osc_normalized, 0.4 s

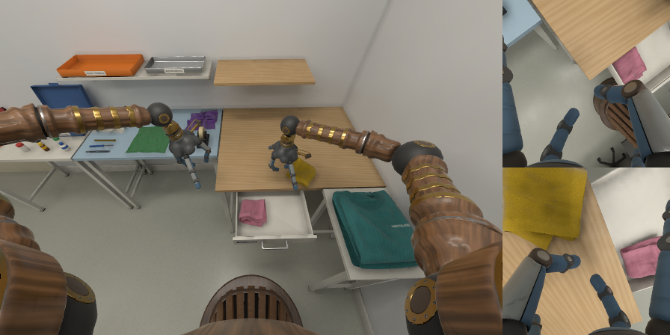R 713 -161 877, -1 0 -100, -36 93 0, 31, tips 0 -27 177, 144 0 159, 0 23 176, -144 0 159. L 662 243 989, 5 -26 -97, 20 -94 26, 44, tips 0 32 179, 146 0 158, 0 -32 179, -146 0 157. Base. Head 0 52. Camera 113 1 1658, 61 0 -79, 0 -100 0

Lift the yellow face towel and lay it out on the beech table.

[0.239, -0.154, -0.059, 0.007, 0.006, -0.284, 0.58, 0.000, -0.016, 0.007, 0.021, 0.000, -0.022, 0.000, 0.042, 0.019, -0.021, 0.000, -0.014, 0.000, 0.000, 0.000, 0.000, 0.000, 0.000, 0.55, 0.000, 0.000, 0.000, 0.000, 0.000, 0.000, 0.000, 0.000, 0.000, 0.000, 0.000, 0.000, 0.000, 0.000, 0.000, 0.000, 0.000]
